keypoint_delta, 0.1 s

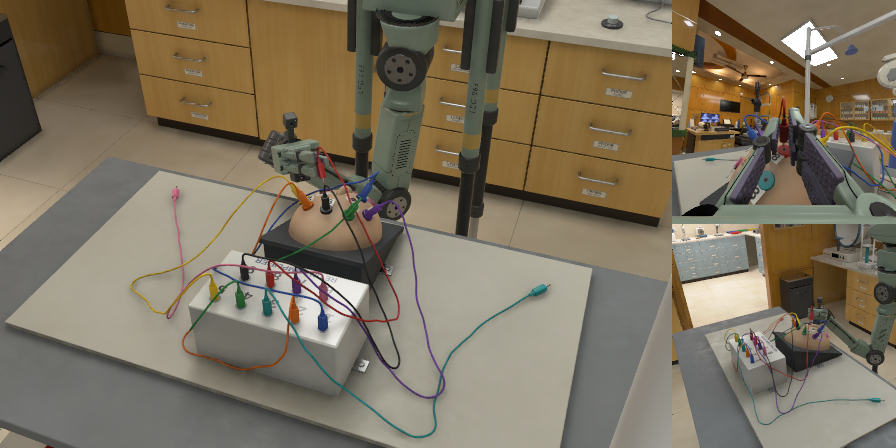R -46 736 1111, 36 -42 -83, -92 -3 -38, 11. Base. Camera 896, -1 62 79, 100 2 0

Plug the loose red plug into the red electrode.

R500506496491497498511498506
